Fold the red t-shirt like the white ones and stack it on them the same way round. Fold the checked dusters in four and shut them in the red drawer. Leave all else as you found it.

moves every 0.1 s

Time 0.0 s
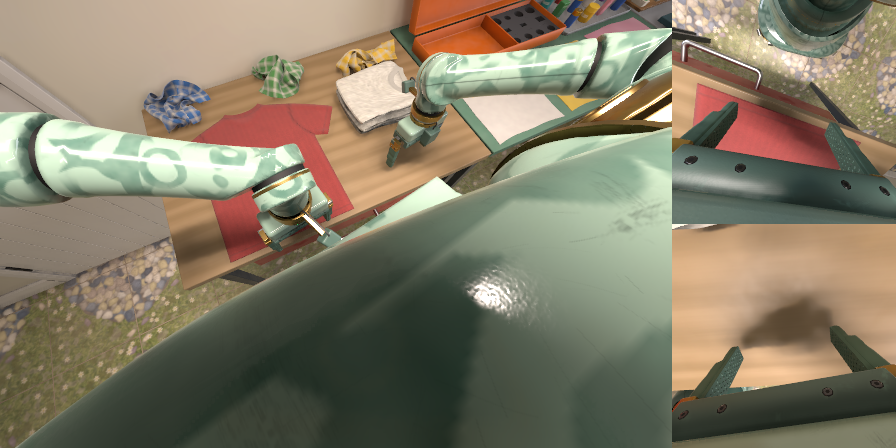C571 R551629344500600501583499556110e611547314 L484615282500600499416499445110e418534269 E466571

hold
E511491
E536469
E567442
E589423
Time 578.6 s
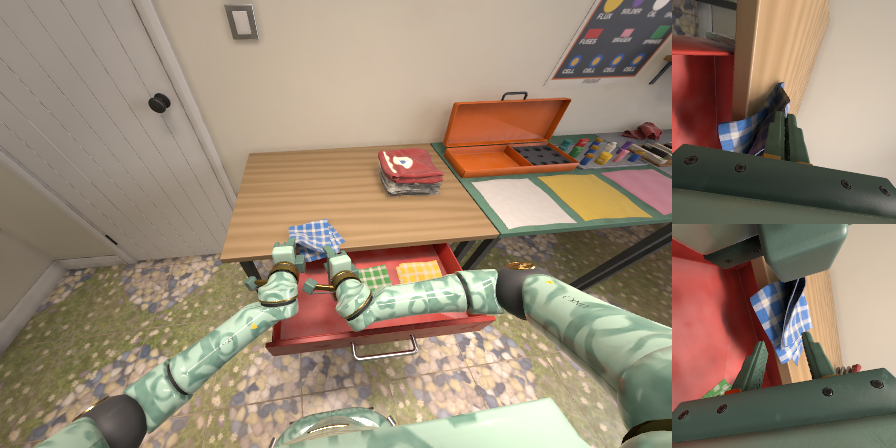C549 R495636338467541585495409542044e582590288 L471631345497534594495406534003e420610244 E492548

R486506504509495502500
R490504503507497502500
R494502501
R498500500501499501503
R500499500
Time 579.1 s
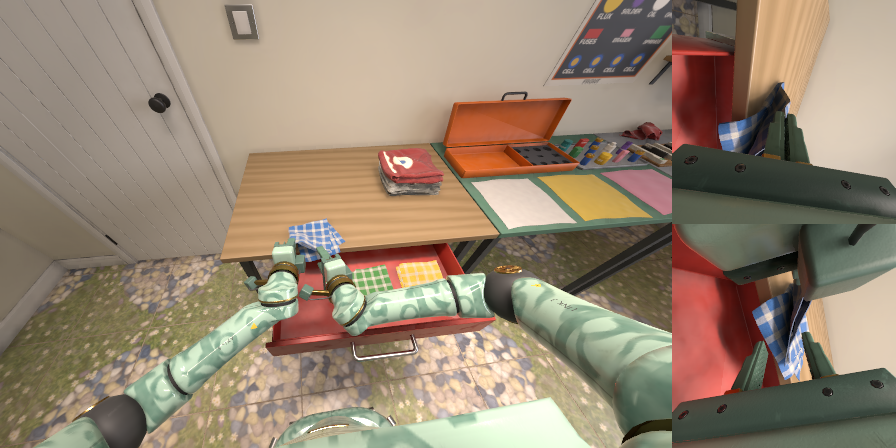C549 R491638340463533587496406534044e578592288 L471631345497534594495406534003e420610244 E492548

hold
hold
R500499500500500500503
hold
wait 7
R500499501
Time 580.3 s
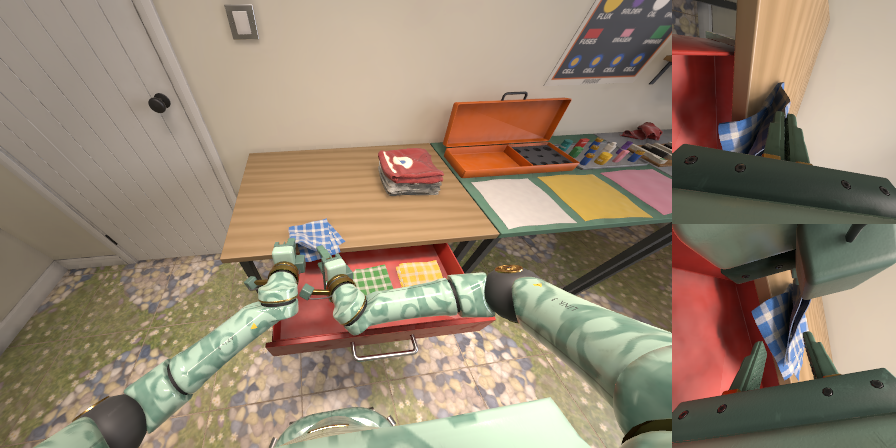C549 R491637340463533587496406534047e578592288 L471631345497534594495406534003e420610244 E492548

R500499503
R499499505 L500499499500500501500
R499498506
R499497507
R499497507
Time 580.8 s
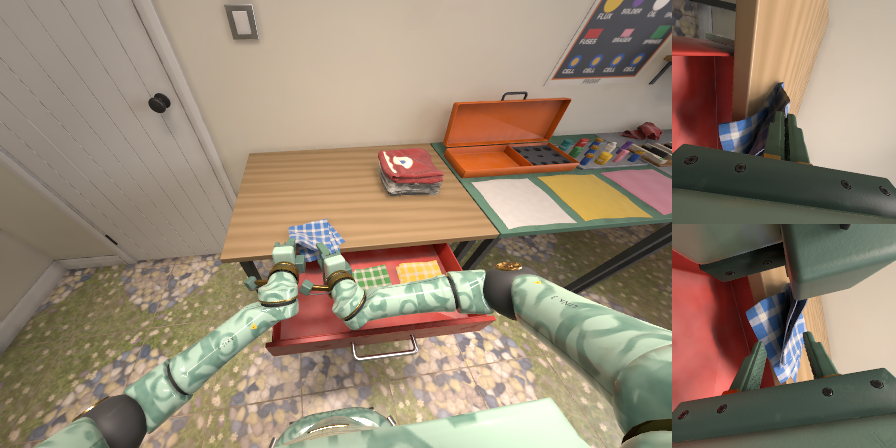C549 R491637343463533587496406534047e578591289 L471630345497534594496406534003e420610244 E492548

R499497507500501499500
R499496507501501499497
R500495506
R500494505500500500496
R501494505500501500500 L500500499
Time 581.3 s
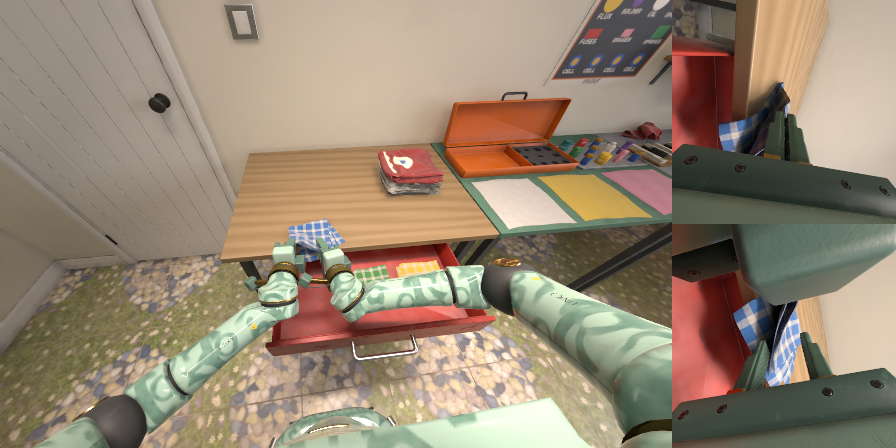C549 R491635346464533587495406534040e577590290 L471630345497534594496406534003e420610244 E492548

R502495505500502499494 L500501499
R505497505500504498500 L500504498
R506498504500506498496e497500500 L501506498
R507500502500506498500 L501507498
R506500501501505498497 L500507498
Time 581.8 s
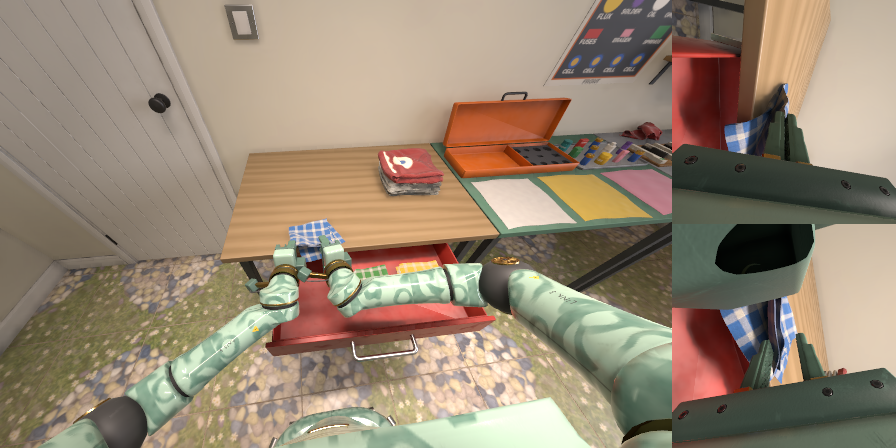C549 R493634348471534590495406534030e576590291 L471633345497534594496406534003e420610244 E492548

R506501500500505499500 L500508497
R505501499500504499500 L500507498
R504501499501503499500 L500506498
R503502499501502499500 L500504499
hold
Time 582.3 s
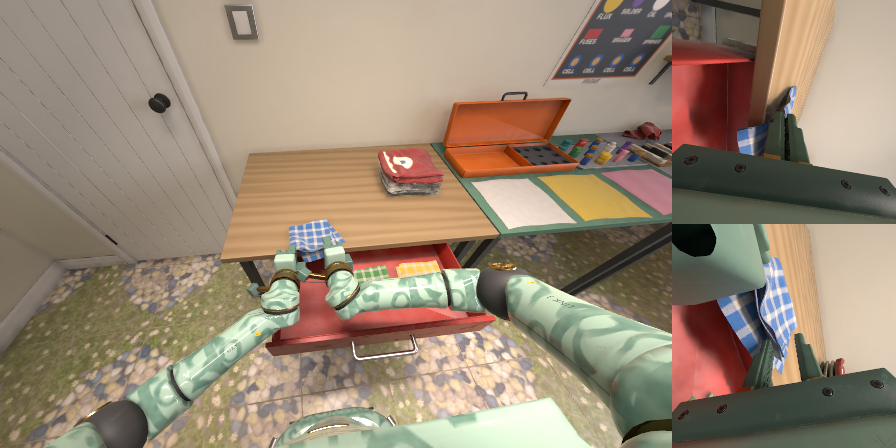C549 R495635348477534591495406533027e575592289 L471636344497534594496406534003e421610243 E492548

R501500500500501500500
hold
hold
R500500500497500499500
R500501501494500499500
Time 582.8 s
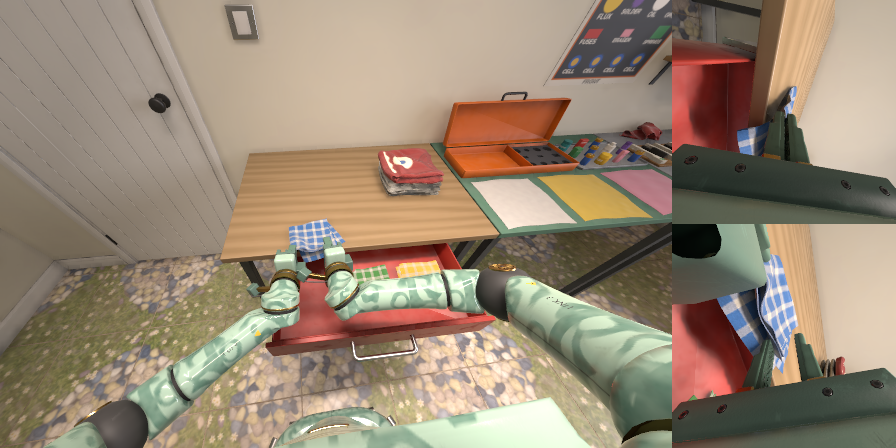C549 R496635348478535591495406535027e575592289 L471636344497534594496406534003e421610243 E492548

R500501502490500499500
R500502503488500499500
R500502503486500498500
R499502504486500498500e499487511 L500500499
R499502504486500498500
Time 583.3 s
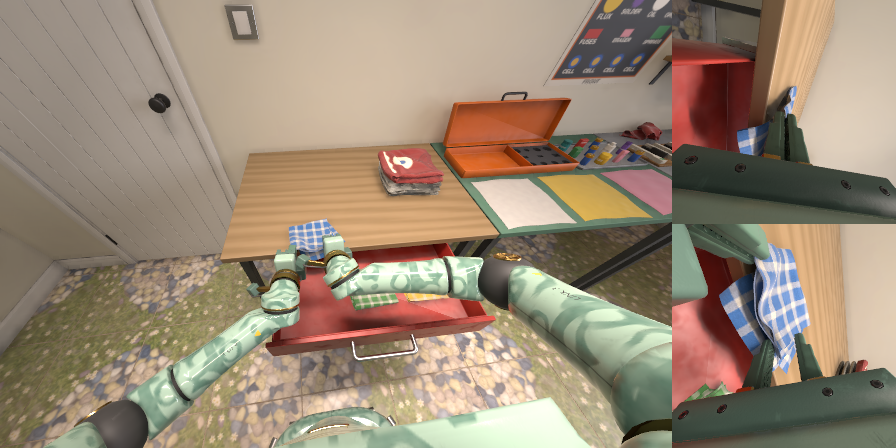C549 R496636350480554582493416554027e575588293 L471636344497534594496406534003e421610243 E492548

R499502505486500498500
R499501506486500498500
R499501506487500498500
R500501505490500498500
R500500503493500499500
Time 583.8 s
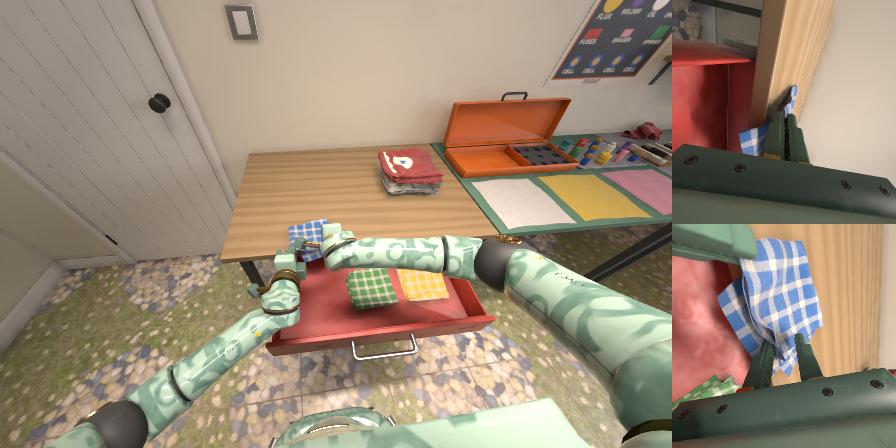C549 R495637353482572567491431572027e573582297 L471637344497534594496406534003e421610243 E492548

R500500502496500500500
hold
hold
hold
R500500499500500500492
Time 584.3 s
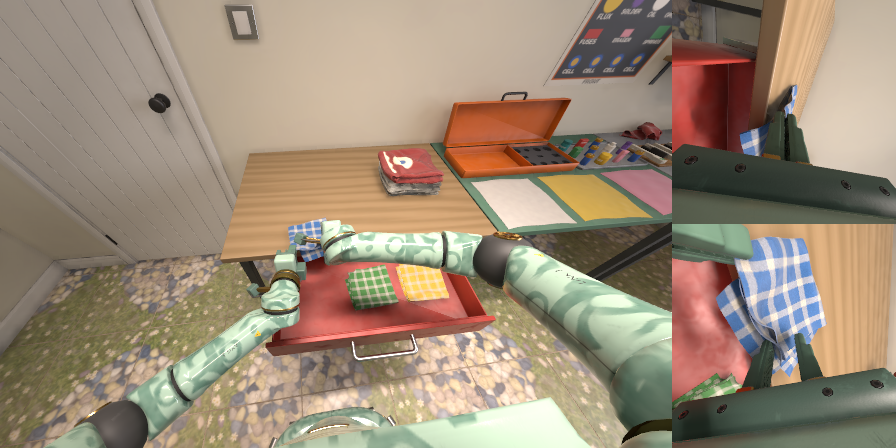C549 R495637354482574565491433574027e573582298 L471637344497534594496406534003e421610243 E492548

R500501499500500500486
hold
R500501500500500500493
R500501499500500500493
R500502499500500500495
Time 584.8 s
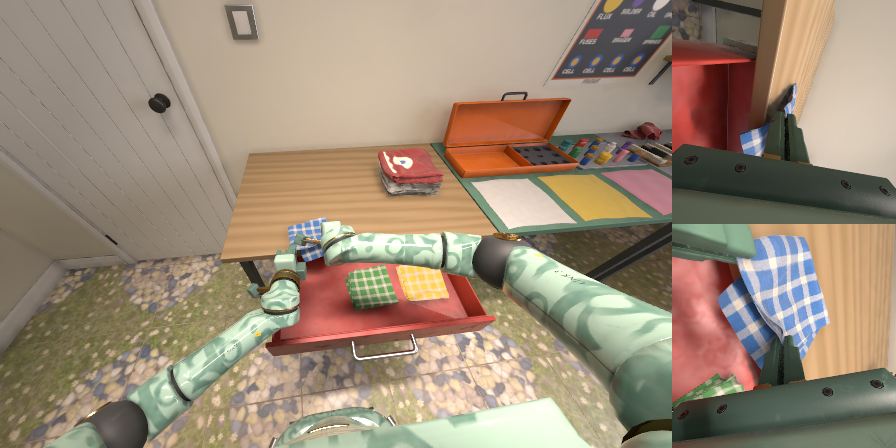C549 R495638353481574564491433574003e573582298 L471637344497534594496406534003e421610243 E492548

hold
R500501500
hold
hold
R500500499
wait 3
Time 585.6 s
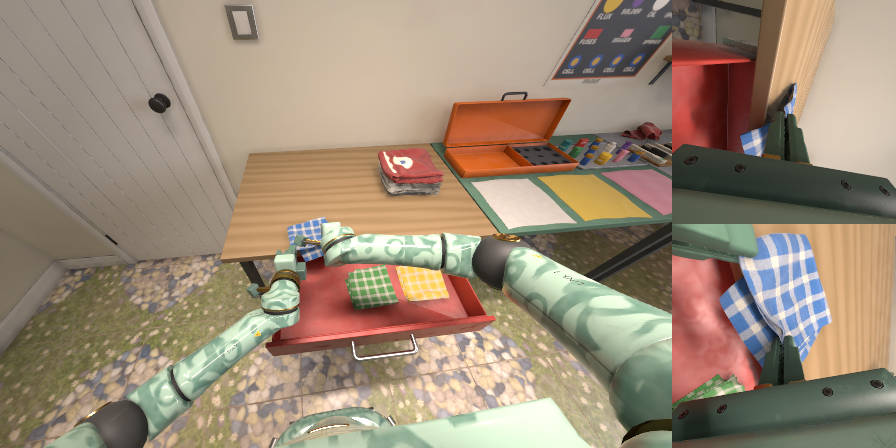C549 R495639353482574564491433574003e572582298 L471637344497534594496406534003e421610243 E492548

R500497500501500500500 L500498503497500500500
R500495500 L499496506494500499500
R500492501501500500500 L498493509491500499500
R500489501502500500500 L498491510488500498500
R500486501 L498489511487500498500
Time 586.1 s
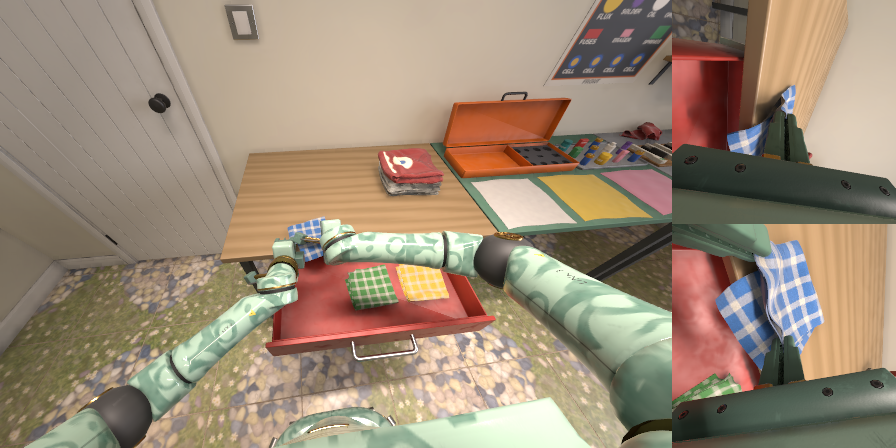C549 R495635354481573566491432572003e573582298 L471634348497547588494412547003e421609247 E492548

R500484502502500499500 L498488509486500498500
R500483503e501492505 L498486508486500498500
R500482503502501500500e501491505 L498484507486500498500
R500482502 L499483506486500498500
R500480502500500499500 L499482505487500498500e507490521
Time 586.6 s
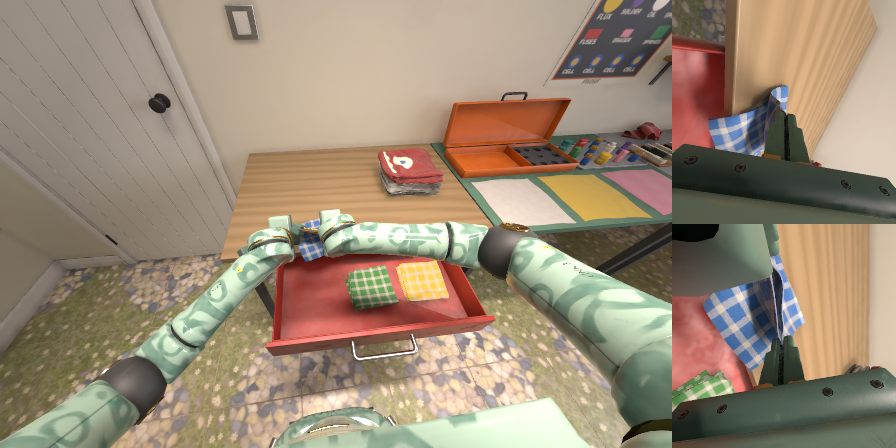C549 R495626355482571568491430571003e574578300 L470626352500568574492427567003e424605256 E492548

R500479502496500499500 L499480504488500498500
R500476503492500499500 L498477504488500498500
R500475503490500498500 L498474503489500499500
R500475503490500498500 L499474502490500499500
R500474502490500498500 L499475501491500499500
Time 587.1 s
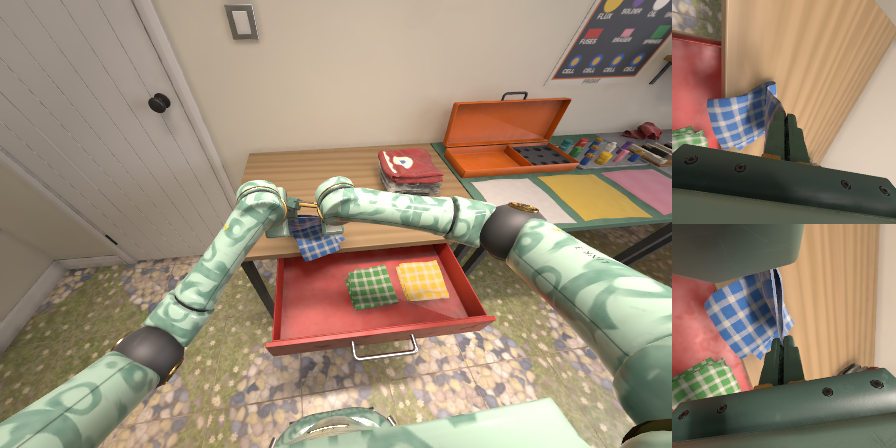C549 R495613356484581557490441580003e573570304 L469614354502581559490441580003e429599266 E492548

R501474501491500498500 L499475500491500499500
R501474500491500499500 L499474499490499499500
R501474498490500499500 L499473498490499499500
R501474497490500498500 L500474496490499499500
R500473496490500498500 L500474495490499499500
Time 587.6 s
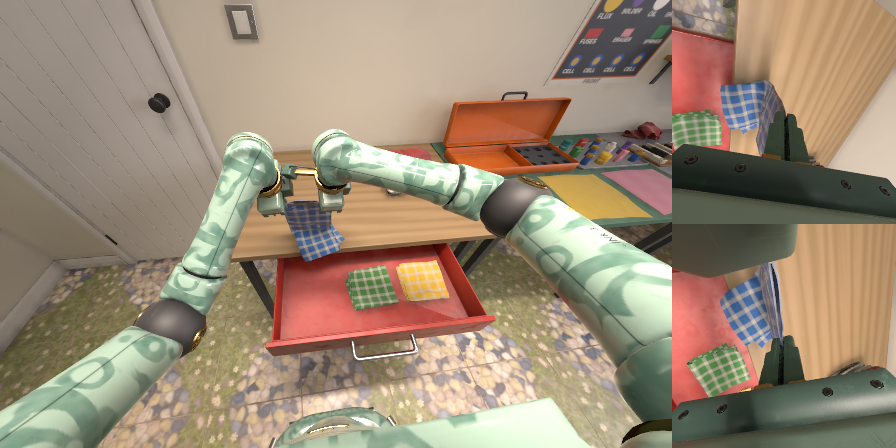C549 R495600356486589542488456589003e570561308 L469600353504590544489456589003e438592275 E492548

R501473494490500498500 L499474494490500499500
R501474493490501498500 L500474493490500499500e516481515
R502475491490501498500 L501474492490500499500e505478516
R501475489490500498500 L502474490491500499500e475468521
R502478484490500498500 L502477485491500499500e452461521
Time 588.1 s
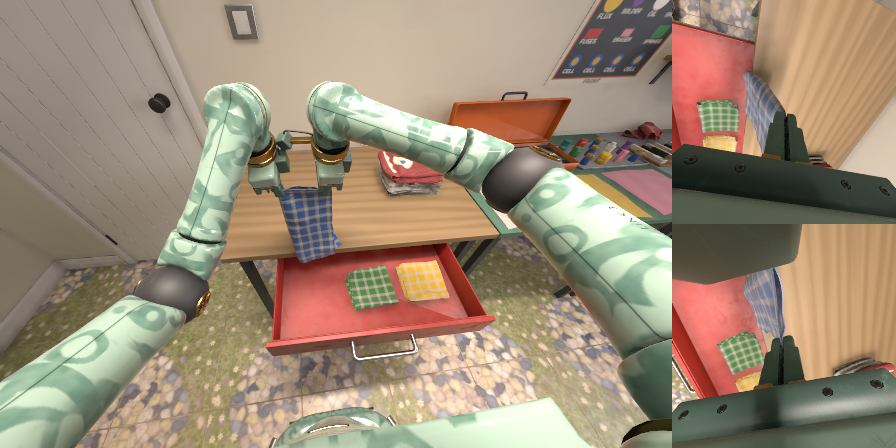C549 R495587351488596526488473595003e567550310 L470587349505596529488472595003e440581283 E492548

R502482480490500498500 L500482479489500499500e448458516
R504490475490500498500 L501491474488500498500e457465509
R505498474490500499500 L503499472489500498500e467475503
R504505478492500499500 L502506476492500498500e477487500
R502506485495500499500 L501507483494500499500
